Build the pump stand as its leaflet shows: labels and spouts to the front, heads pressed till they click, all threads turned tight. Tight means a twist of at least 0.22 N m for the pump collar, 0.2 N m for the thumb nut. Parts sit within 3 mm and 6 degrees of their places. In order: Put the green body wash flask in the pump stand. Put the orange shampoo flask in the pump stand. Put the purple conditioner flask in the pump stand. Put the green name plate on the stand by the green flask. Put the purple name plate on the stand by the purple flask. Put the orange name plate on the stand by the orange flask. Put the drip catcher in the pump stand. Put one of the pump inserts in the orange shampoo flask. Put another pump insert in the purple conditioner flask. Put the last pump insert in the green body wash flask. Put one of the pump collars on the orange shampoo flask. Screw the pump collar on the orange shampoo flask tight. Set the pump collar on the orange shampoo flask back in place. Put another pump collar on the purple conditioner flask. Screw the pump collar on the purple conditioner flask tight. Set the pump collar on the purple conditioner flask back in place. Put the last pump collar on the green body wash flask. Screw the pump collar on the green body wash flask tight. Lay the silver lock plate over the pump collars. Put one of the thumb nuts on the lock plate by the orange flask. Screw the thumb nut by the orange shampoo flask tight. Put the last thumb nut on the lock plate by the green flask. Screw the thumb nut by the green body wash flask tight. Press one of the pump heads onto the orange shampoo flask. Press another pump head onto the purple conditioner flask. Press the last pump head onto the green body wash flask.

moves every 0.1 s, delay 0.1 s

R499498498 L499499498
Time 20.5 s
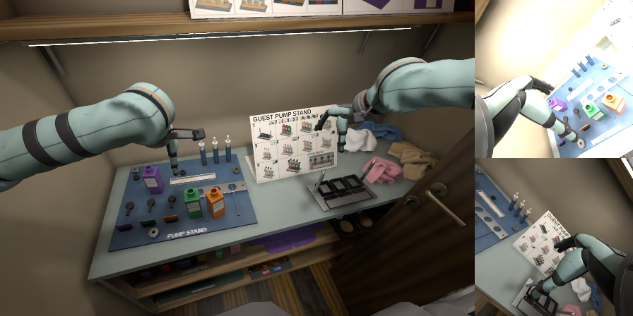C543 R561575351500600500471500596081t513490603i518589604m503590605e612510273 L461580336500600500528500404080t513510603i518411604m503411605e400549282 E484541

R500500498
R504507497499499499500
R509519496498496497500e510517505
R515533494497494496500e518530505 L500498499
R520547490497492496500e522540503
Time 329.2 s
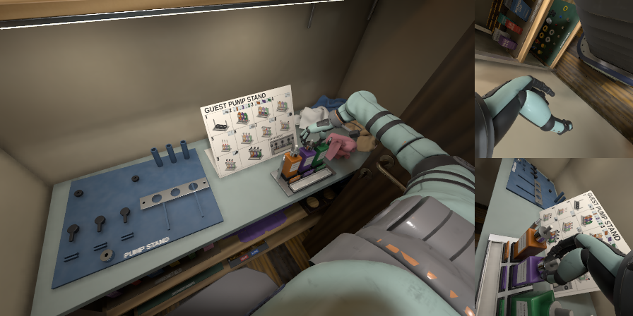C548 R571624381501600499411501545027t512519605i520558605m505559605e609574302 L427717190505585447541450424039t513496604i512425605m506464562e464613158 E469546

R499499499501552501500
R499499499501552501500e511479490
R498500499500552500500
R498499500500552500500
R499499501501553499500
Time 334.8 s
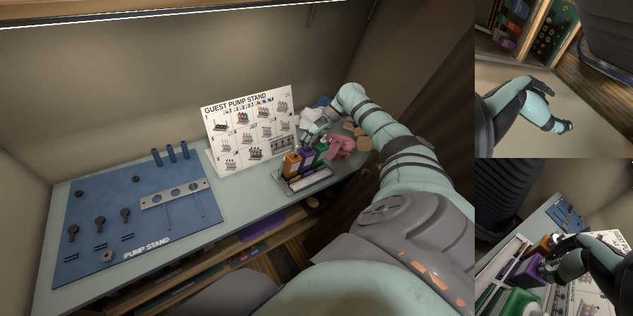C548 R571624381501600499401501487027t512519604i521558605m505559605e600575314 L427717190505585447541450424039t513496604i512425605m506464562e464614158 E469546

R500498499501552501500i498492498
R499499500501553501500e529488464
R500499500501553500500
R499499500501550500500e516470485
R497500498501548500500e508478494
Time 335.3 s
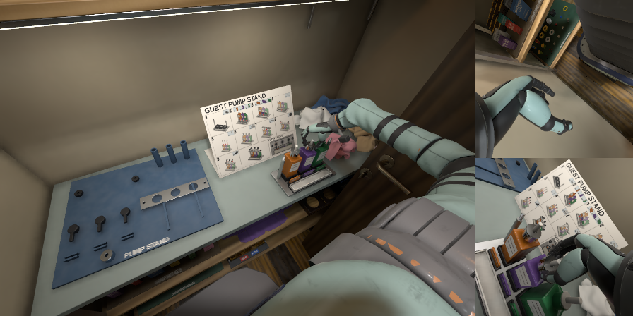C548 R572625381501600499435502576027t512519604i520558605m505559605e614565299 L427717190505585447541450424039t513496604i512425605m506464562e464614159 E469546

R497500498500549500500e503499495
R499499500500551500500
R500499501501553500500
R499499501501553499500
R499499500501553499500
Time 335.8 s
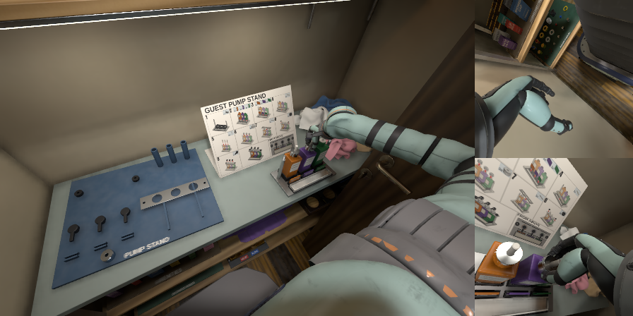C548 R571625381499600499523501597027t512519604i520558605m505559605e611569302 L427717190505585447541450424039t513496604i512425605m506464562e464614159 E469546

R499499500500553499500
R499499500500548499500
R498499500499542498500
R499498500499527498500
R499498500500510499500
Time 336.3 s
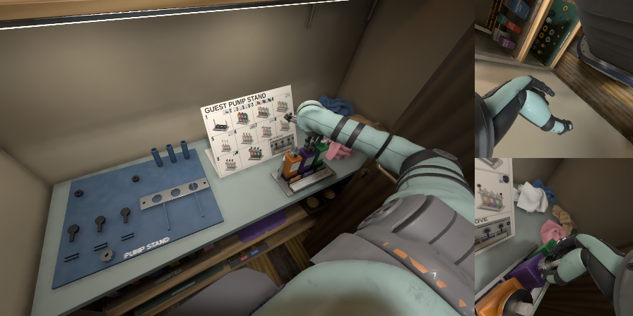C548 R571625381499600500589501545027t512519604i520558605m505559605e599577314 L427717190505585447541450424039t513496604i512425605m506464562e465614158 E469546

hold
hold
hold
hold
Rt502514497i499493499m500493498
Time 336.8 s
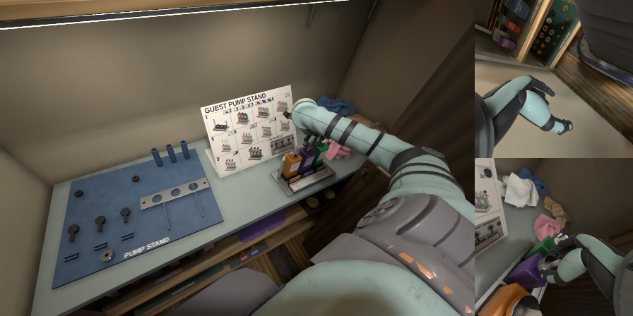C548 R571625381500600500591500542027t512519604i520558605m505559605e598578314 L427717190505585447541450424039t513496604i512425605m506464562e465614158 E469546

R499498500500499500500t501506499i500497499m500497499
R499498500500496500500t500499500i500501500m500501500e501503497
R499498499500491500500t500499500
R499499499500478500500t500499500i500502500m500502500
R500499499500464500500t500498500i500502500m500502500
R500498499500455500500t500496500i500505500m500504500
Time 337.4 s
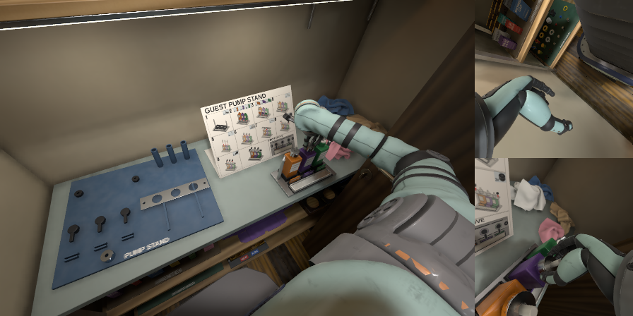C548 R571625381500600499578501563031t512517605i520560605m505561605e604576309 L427718190505585447541450424039t513496604i512425605m506464562e465614158 E469546

R499498499500449500500t500494500i500506500m500506500
R499498499501447501500t500496500i500505500
R499498499501447501500i500503500
R499498500500449501500
R499498500500451501500e505487496
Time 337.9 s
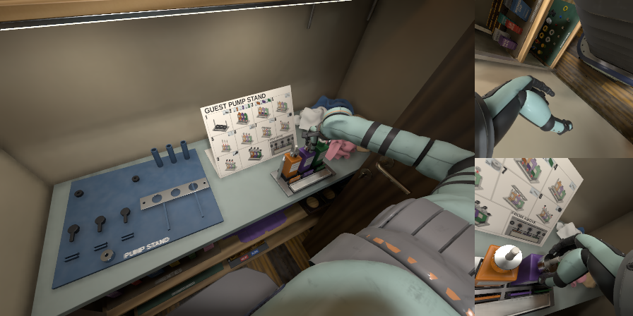C548 R571625381501600499494501600043t512512605i520566605m505567605e614564299 L427718190505585447541450424039t513496604i512425605m506464562e464614159 E469546

R500497501500451501500
R500497502500451501500
R499497502501449502500
R498498500500448502500
R497499500500447501500
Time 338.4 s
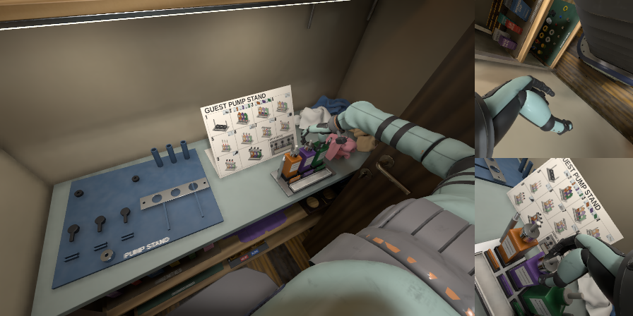C548 R572625381500600500416501554043t512511605i520567605m505567605e609572303 L427717190505585447541450424039t513496604i512425605m506464562e464614159 E469546

R497498500500447500500
R497498500499447500500
R498498500499447500500
R499498500500451499500
R499497500500456499500
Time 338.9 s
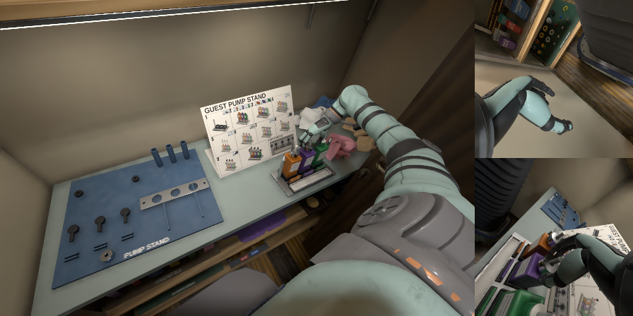C548 R571625381499600500409499459043t512511605i520567605m505567605e588574324 L427717190505585447541450424039t513496604i512425605m506464562e464614158 E469546

R499497499500471499500
R499497499500488498500
hold
hold
hold
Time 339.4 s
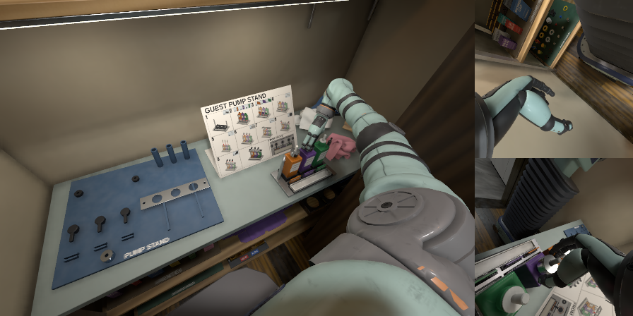C548 R571625381500600500429500430043t512511605i520567605m505567605e581572329 L427717190505585447541450424039t513496604i512425605m506464562e465614158 E469546

hold
R499499499500501500500t501505500i500496500m500496500
Rt501506500i500495500m500495500
R499498499500501500500i500495500m500495500
R499498499500502500500t500505500i500495500m500495500
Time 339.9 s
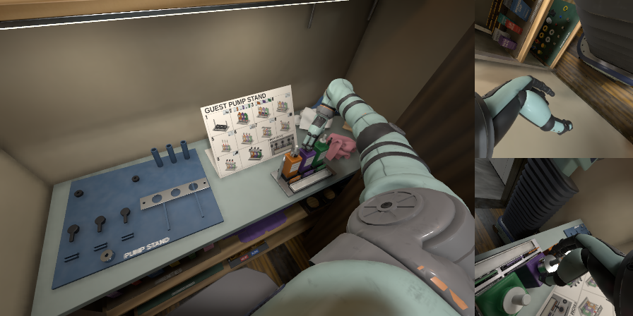C548 R571625381500600500428500431034t513516605i520562605m505563605e582572329 L427717190505585447541450424039t513496604i512425605m506464562e464614158 E469546

Rt500504500i500495500m500495500
R500498499500502500500t500504500i500497500m500495500
R500498499500505500500t500501500i500499500m500499500
R499499499500510500500t500507498i499496499m500498499
R499499499500523500500t501514497i499494499m500495498
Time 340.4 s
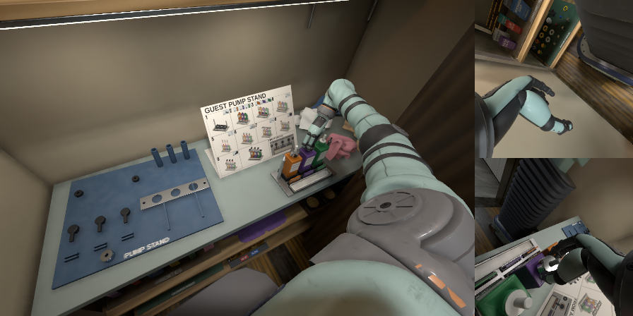C548 R571625381500600500422500438029t512518605i520559606m505559606e584573327 L427717190505585447541450424039t513496604i512425605m506464562e465614158 E469546

R500499499500536500500t501513497
R500499499500545500500t502513497i499493498m500494498
R500499499500550500500t503514497
R500498499501552500500t503516496i499492498m500493498
R500498499501552501500
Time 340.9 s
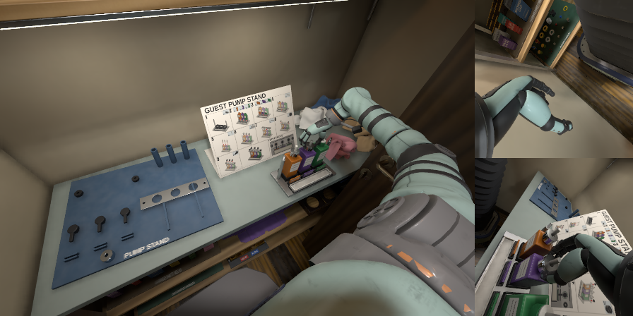C548 R571625381501600499401501517027t512519604i520559605m505559605e604574309 L427717190505585447541450424039t513496604i512425605m506464562e464614158 E469546

R500499500501552501500
R500499500501553500500
R499499499501550500500e516466486
R497499498500546501500e508473494
R497500498500547501500e502497497
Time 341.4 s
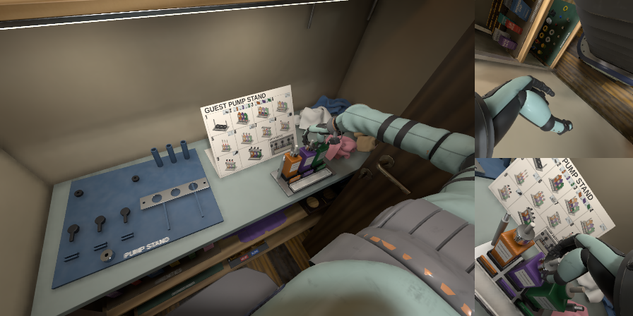C548 R571625381500600499456501590027t512519604i520559605m505559605e614560299 L427717190505585447541450424039t513496604i512425605m506464562e464613159 E469546

R498499500501550500500
R499499501501552499500
R499499501501553499500
R499499501500553499500
R499499500500553499500
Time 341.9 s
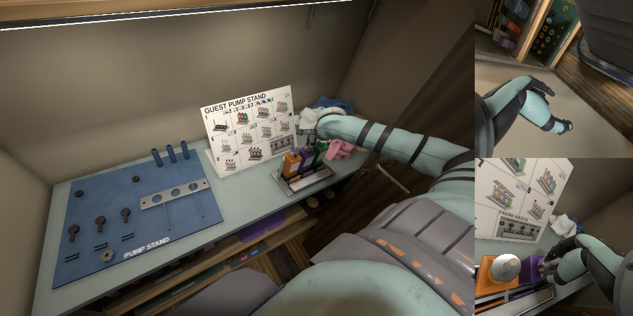C548 R571625381499600499549501587027t512519604i520559605m505559605e609570305 L427718190505585447541450424039t513496604i512425605m506464562e464614159 E469546

R499499500500549499500
R499498500500543498500
R498498500499528498500
R498498500499512499500t504516496
Rt504512497i499493498m500494498
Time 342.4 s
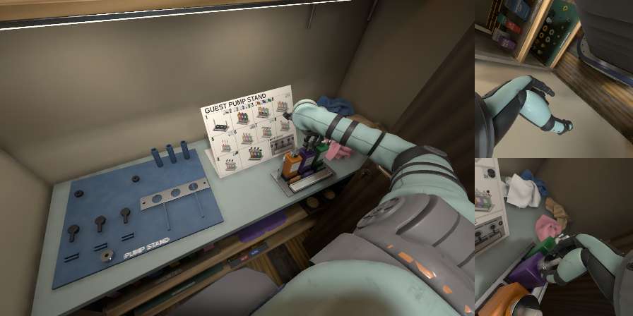C548 R571625381499600500591501542027t513519604i520559605m505559605e598577314 L427717190505585447541450424039t513496604i512425605m506464562e465614158 E469546

Rt503511498i499494499m500495498
hold
hold
Rt501507498i499496499m500497499
R499498500500498500500t500502500i500499500m500499500
R499498499500496500500t500499500i500501500m500501500
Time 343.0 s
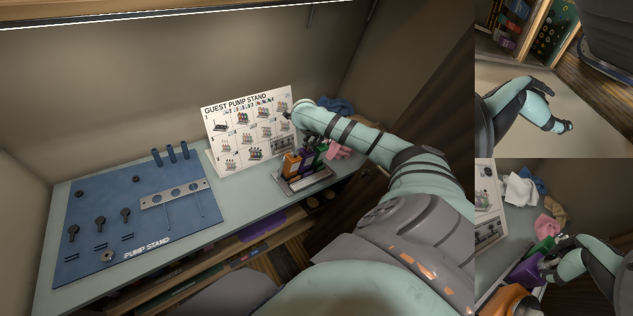C548 R571625381500600499591501542028t514519604i520559605m505559605e598577314 L427718190505585447541450424039t513496604i512425605m506464562e464614158 E469546

R500498499501491500500t500499500i500502500m500502500
R500499499500476500500t500499500i500502500m500502500
R499499499500461500500t500498500i500503500m500503500
R499498499500451500500t500494500i500506500m500506500
R500498499500445500500i500505500
